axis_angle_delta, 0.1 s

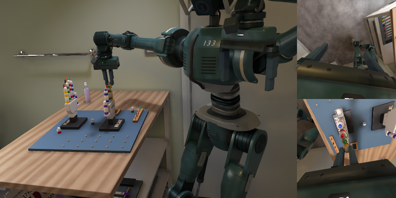R 326 -375 224, -10 -10 -99, 70 -72 0, 15. L 352 386 373, 0 0 -100, 0 -100 0, 110. Base. Camera 891 771 552, -53 -78 -32, -81 58 -7

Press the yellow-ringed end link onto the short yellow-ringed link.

right position: 0.0 0.0 -1.1; rotation: 0.11 0.11 0.99 0.1; gripper: 0.0
left position: 0.0 0.0 0.0
base: 0.0 0.0 0.0
